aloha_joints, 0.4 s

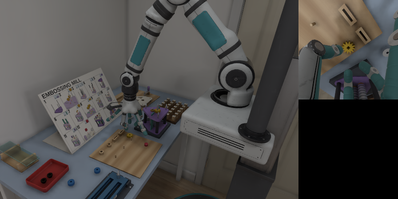R joints -13 36 122 0 22 99, 475 97 78, -1 0 -100, 7 -100 0, 43, tips 0 -29 146, 109 -35 133, 17 24 146, -17 24 147, -111 -36 131. Torso joints 721. Base. Camera -65 792 686, 47 -75 -46, -83 -55 5
[-0.229, 0.627, 2.132, -0.003, 0.387, 1.729, 0.27, 0.000, -0.029, 0.146, 0.109, -0.035, 0.133, 0.017, 0.024, 0.146, -0.017, 0.024, 0.147, -0.111, -0.036, 0.131, 0.721, 0.000, 0.000, 0.000]

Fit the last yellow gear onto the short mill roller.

[-0.227, 0.657, 2.127, 0.001, 0.354, 1.729, 0.27, 0.000, -0.029, 0.146, 0.112, -0.036, 0.129, 0.017, 0.024, 0.146, -0.017, 0.024, 0.147, -0.113, -0.037, 0.129, 0.721, 0.000, 0.000, 0.000]
